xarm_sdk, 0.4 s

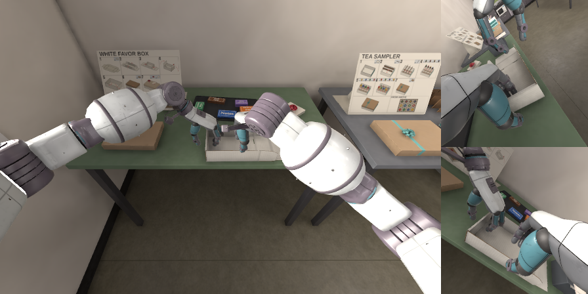R 696 -78 903, 5 1 -100, 99 8 6, 43, tips 21 26 153, 30 89 155, 6 89 154. L 774 61 823, 1 0 -100, -6 100 0, 50, tips 21 -23 153, 30 -93 154, 6 -93 154. Base. Head 0 47. Camera 218 0 1384, 68 0 -73, 0 -100 0
right.set_servo_cartesian([695.8, -77.6, 902.5, 176.8, -0.4, 94.9])
right.set_gripper_position(304)
right.move_thumb(21.4, 26.4, 153.2)
right.move_index(29.6, 89.3, 154.7)
right.move_middle(5.7, 89.3, 154.3)
left.set_servo_cartesian([773.7, 60.5, 823.2, 179.9, 0.4, -176.7])
left.set_gripper_position(354)
left.move_thumb(21.1, -23.0, 153.3)
left.move_index(30.3, -93.0, 154.2)
left.move_middle(6.2, -93.1, 154.4)
base.move(0.0, 0.0, 0.0)
head.move(0.0, 46.9)

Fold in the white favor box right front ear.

right.set_servo_cartesian([699.9, -88.4, 905.5, 180.0, -0.2, 94.6])
right.set_gripper_position(307)
right.move_thumb(21.1, 25.8, 153.3)
right.move_index(29.6, 89.7, 154.7)
right.move_middle(5.7, 89.1, 154.3)
left.set_servo_cartesian([773.6, 60.5, 823.2, 179.9, 0.4, -176.7])
left.set_gripper_position(357)
left.move_thumb(21.4, -23.4, 153.4)
left.move_middle(6.2, -93.5, 154.3)
base.move(0.2, 0.0, 0.0)
